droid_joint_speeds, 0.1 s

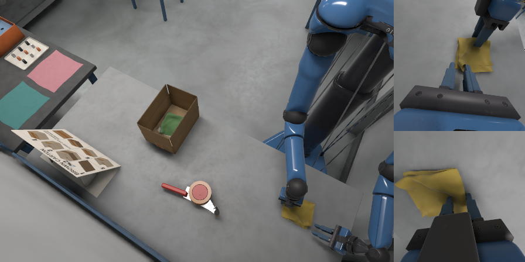R joints -24 10 84 6 -89 16, 467 -18 16, 3 13 -99, 14 -98 -12, 33. L joints 10 18 67 47 -96 81, 526 127 60, -4 -75 -67, -100 1 4, 22. Torso joints 764. Base. Camera 826 -233 1239, -35 -26 -90, -51 86 -5

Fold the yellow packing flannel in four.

[0.02, -0.02, 0.02, 0.12, 0.05, -0.02, 0.71, 0.00, 0.00, 0.00, 0.00, 0.00, 0.00, 0.76, 0.000, 0.000, 0.000, 0.00]
